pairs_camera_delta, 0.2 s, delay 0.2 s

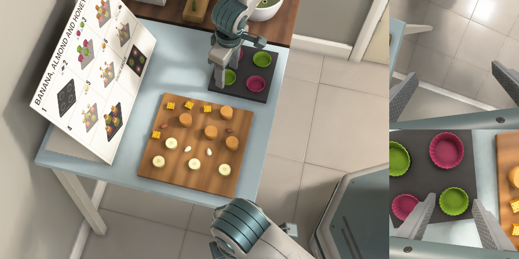R 90 -156 1493, 2 45 89, -53 76 -37, 64. L 75 264 1037, 2 45 89, 27 86 -44, 128. Base. Camera 1307, -2 -45 -89

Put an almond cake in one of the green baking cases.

R: position x=-2 y=+26 z=-54 rotation rx=-0.1 ry=-0.1 rz=+0.1 grip=-21 | L: position x=+0 y=+0 z=+0 rotation rx=+0.0 ry=-0.1 rz=+0.0 | base forward=+0 left=+0 turn_left=+0.0
